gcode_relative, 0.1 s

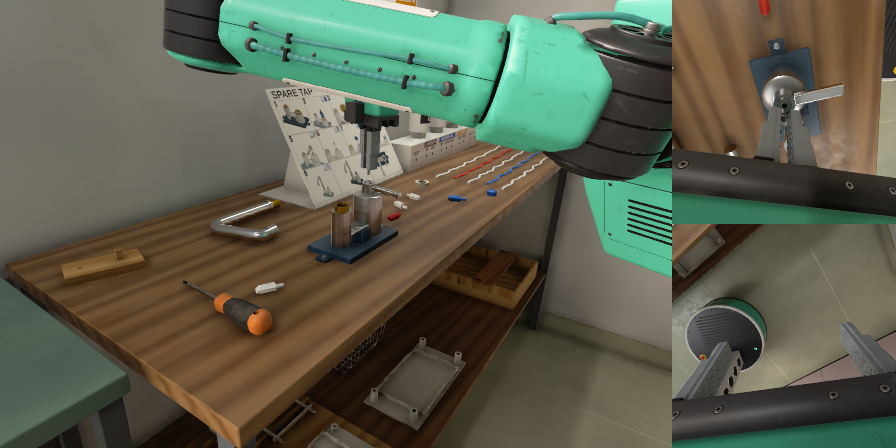R 442 -520 326, 0 0 -100, 0 -100 0, 110. L 526 213 153, 0 0 -100, -100 -2 0, 8. Base. Camera -168 676 351, 81 -46 -36, -49 -87 1

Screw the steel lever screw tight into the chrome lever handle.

T2 G91 G1 X0.2 Y-0.2 Z-2.1 A-0.1 B-0.2 C0.3 S0.0
